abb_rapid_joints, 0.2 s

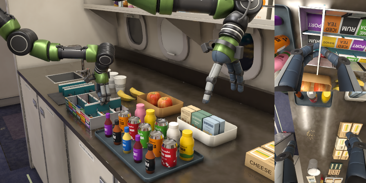R joints 46 72 12 -30 -112 -51, 501 -734 305, 0 0 -100, 100 0 0, 126, tips 0 -75 146, 12 74 147, -12 74 147. L joints -40 32 55 -31 -105 -62, 524 -99 94, -2 -7 -100, 15 98 -8, 0, tips 0 6 144, 12 -7 146, -12 -7 146. Torso joints 836. Base. Camera -192 -1174 579, 62 72 -32, 76 -65 -1
T_ROB_R: MoveAbsJ [46.2,72.5,12.2,-29.9,-111.8,-50.7], vmax, fine, tool0;
T_ROB_R: g_MoveTo 126.1;
T_ROB_R: Set_thumb [0.0,-74.8,145.6];
T_ROB_R: Set_index [11.5,73.6,146.7];
T_ROB_R: Set_middle [-11.5,73.6,146.7];
T_ROB_L: MoveAbsJ [-40.5,31.8,55.3,-30.9,-105.2,-61.9], vmax, fine, tool0;
T_ROB_L: g_MoveTo 0.0;
T_ROB_L: Set_thumb [0.0,6.3,144.2];
T_ROB_L: Set_index [11.5,-7.2,146.1];
T_ROB_L: Set_middle [-11.5,-7.3,145.9];
Set_torso [835.6];
Set_base [0.0,0.0,0.0];

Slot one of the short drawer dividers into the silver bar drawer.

T_ROB_L: MoveAbsJ [-40.4,32.0,54.6,-30.8,-104.8,-61.7], vmax, fine, tool0;
T_ROB_L: Set_thumb [0.0,-18.7,129.2];
T_ROB_L: Set_index [11.5,16.8,132.1];
T_ROB_L: Set_middle [-11.5,14.0,133.9];
Set_base [0.0,-0.1,0.0];
